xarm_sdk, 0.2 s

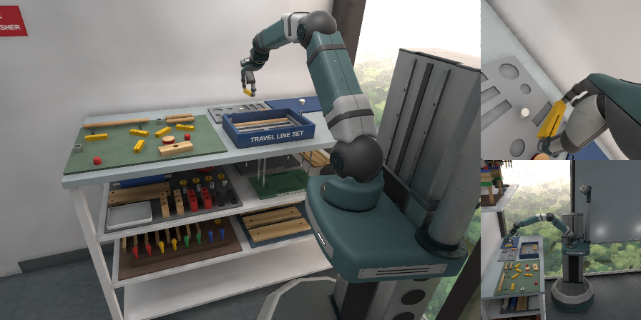R 239 -671 107, -8 -2 -100, 35 -94 -1, 46, tips 16 6 124, 15 88 125, 6 45 63. Base. Camera 378 573 460, -7 -87 -49, -100 8 1
arm.set_servo_cartesian([239.4, -670.6, 106.9, -179.7, 4.7, 20.5])
arm.set_gripper_position(405)
arm.move_thumb(15.9, 6.1, 124.3)
arm.move_index(14.8, 88.4, 125.0)
arm.move_middle(6.5, 45.3, 62.7)
base.move(0.0, 0.0, 0.0)

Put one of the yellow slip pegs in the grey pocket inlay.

arm.set_servo_cartesian([204.8, -706.6, 85.8, -179.9, 4.2, 16.2])
arm.set_gripper_position(268)
arm.move_thumb(14.9, 15.1, 124.3)
arm.move_index(15.5, 80.2, 125.2)
arm.move_middle(6.5, 44.8, 63.1)
base.move(-0.1, 0.0, 0.0)
